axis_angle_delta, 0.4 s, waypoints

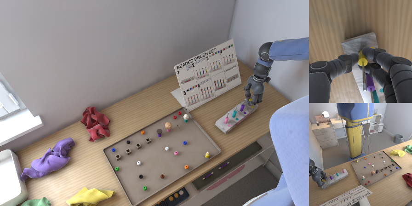R 536 -741 74, 1 0 -100, -93 36 0, 0, tips 0 -13 175, 15 12 177, -15 7 176. Base. Camera 133 215 1258, 50 -36 -79, -64 -77 -6

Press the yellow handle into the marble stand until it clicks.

position: -0.2 0.0 0.5; rotation: 0.71 -0.71 0.02 0.2; gripper: 0.0; thumb: 0.0 2.9 -1.5; index: 0.0 -2.6 -1.1; middle: 0.0 -1.9 -1.0
base: 0.0 0.0 0.0
